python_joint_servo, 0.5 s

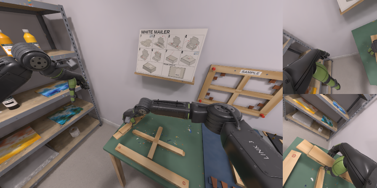R joints 87 12 -98 83 75 -46 24, 515 99 99, -1 0 -100, 59 81 -1, 35, tips 15 22 124, 24 72 125, 6 72 125, -10 42 56, -22 42 51. L joints 94 64 -61 103 76 -91 35, 502 331 338, 1 0 -100, -100 0 -1, 96, tips 15 12 123, 21 -106 124, 4 -106 125, -13 -107 122, -28 -104 102. Torso joints 403. Base. Camera 113 6 593, 84 4 -54, 5 -100 0
right.servo_j([1.522, 0.202, -1.716, 1.443, 1.301, -0.808, 0.421])
right.gripper.move(0.035)
right.move_thumb(0.015, 0.022, 0.124)
right.move_index(0.024, 0.072, 0.125)
right.move_middle(0.006, 0.072, 0.125)
right.move_ring(-0.010, 0.042, 0.056)
right.move_little(-0.022, 0.042, 0.051)
left.servo_j([1.634, 1.118, -1.066, 1.796, 1.321, -1.585, 0.609])
left.gripper.move(0.096)
left.move_thumb(0.015, 0.012, 0.123)
left.move_index(0.021, -0.106, 0.124)
left.move_middle(0.004, -0.106, 0.125)
left.move_ring(-0.013, -0.107, 0.122)
left.move_little(-0.028, -0.104, 0.102)
torso.move(0.403)
base.move(0.000, 0.000, 0.000)

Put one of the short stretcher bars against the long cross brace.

right.servo_j([1.428, 0.034, -1.672, 1.173, 1.483, -0.766, -0.004])
right.gripper.move(0.020)
right.move_thumb(0.017, 0.043, 0.119)
right.move_index(0.023, 0.061, 0.123)
right.move_middle(0.006, 0.063, 0.122)
right.move_ring(-0.010, 0.042, 0.057)
left.servo_j([1.641, 1.112, -1.065, 1.793, 1.322, -1.594, 0.610])
torso.move(0.400)
